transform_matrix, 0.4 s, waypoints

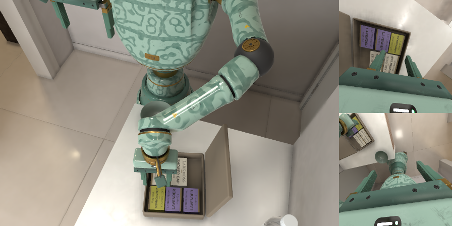R 408 -53 429, 0 0 -100, 0 -100 0, 110. L 605 179 102, 17 4 -98, 26 -97 0, 55. Camera 875 306 862, -54 -18 -82, -31 95 0
right matrix: 1.000 0.001 -0.001 0.408 0.001 -1.000 0.000 -0.053 -0.001 0.000 -1.000 0.429; gripper: 0.110
left matrix: 0.951 0.256 0.172 0.605 0.252 -0.967 0.044 0.179 0.177 0.001 -0.984 0.102; gripper: 0.055

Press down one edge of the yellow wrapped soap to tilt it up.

left matrix: 0.948 0.267 0.171 0.601 0.263 -0.964 0.046 0.177 0.177 0.001 -0.984 0.078; gripper: 0.021
